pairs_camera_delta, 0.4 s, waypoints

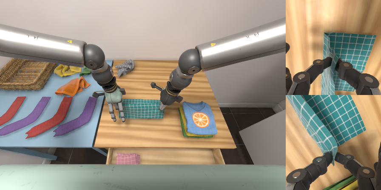R 102 55 618, -14 49 86, 46 -74 50, 0, tips 0 -10 146, 23 84 143, 0 8 148, -23 78 145. L -118 57 619, 13 59 79, 0 -80 60, 0, tips 0 7 145, 23 -77 145, 0 -8 149, -23 -83 143. Base. Head 0 54. Camera 1443, 0 -58 -82

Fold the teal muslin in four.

R: position x=+0 y=-14 z=+32 rotation rx=+2.5 ry=+0.0 rz=+0.1 thumb thumb_x=+0 thumb_y=+13 thumb_z=-6 index index_x=+0 index_y=+5 index_z=-4 middle middle_x=+0 middle_y=-18 middle_z=-9 ring ring_x=+0 ring_y=+0 ring_z=+0 | L: position x=+0 y=-16 z=+32 rotation rx=-5.4 ry=+0.2 rz=+0.4 grip=+1 thumb thumb_x=+0 thumb_y=-10 thumb_z=-5 index index_x=+0 index_y=+0 index_z=+0 middle middle_x=+0 middle_y=+19 middle_z=-9 ring ring_x=+0 ring_y=-4 ring_z=-3 | base forward=+1 left=+0 turn_left=+0.0 | head pan=+0.1 tilt=+0.0
